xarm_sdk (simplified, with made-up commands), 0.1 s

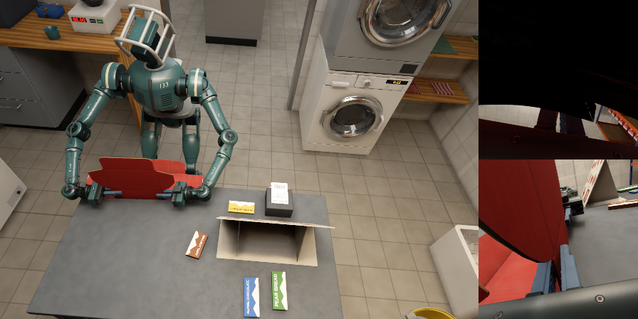R 571 -83 58, -13 99 -5, 99 13 0, 8. L 562 97 45, -1 -99 -17, 100 -1 0, 6. Base. Camera 1287 453 1194, -64 0 -76, -6 100 4
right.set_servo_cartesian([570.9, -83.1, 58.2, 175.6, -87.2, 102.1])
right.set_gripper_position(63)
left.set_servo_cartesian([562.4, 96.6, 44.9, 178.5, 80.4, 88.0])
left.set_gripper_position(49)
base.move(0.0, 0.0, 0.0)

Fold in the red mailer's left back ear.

right.set_servo_cartesian([570.1, -82.9, 53.5, 179.1, -86.4, 98.9])
right.set_gripper_position(33)
left.set_servo_cartesian([563.5, 96.5, 42.0, 179.2, 80.0, 88.9])
left.set_gripper_position(0)
base.move(0.1, 0.1, 0.0)
